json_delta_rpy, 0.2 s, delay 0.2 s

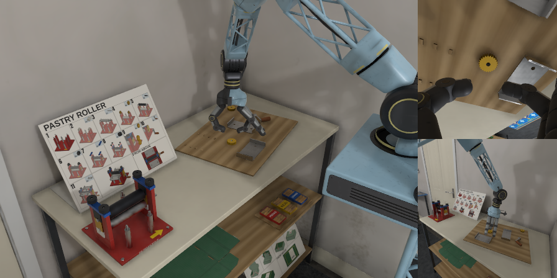R 672 -114 916, -12 17 -98, -90 -44 3, 43, tips 0 -34 158, 30 118 163, 0 32 160, -30 125 157. Camera -66 1014 1707, 51 -68 -52, -80 -60 -1

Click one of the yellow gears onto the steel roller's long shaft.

{"arm": {"rotation": {"roll": 0.2, "pitch": 0.2, "yaw": 0.1}, "grip": 0.29}}
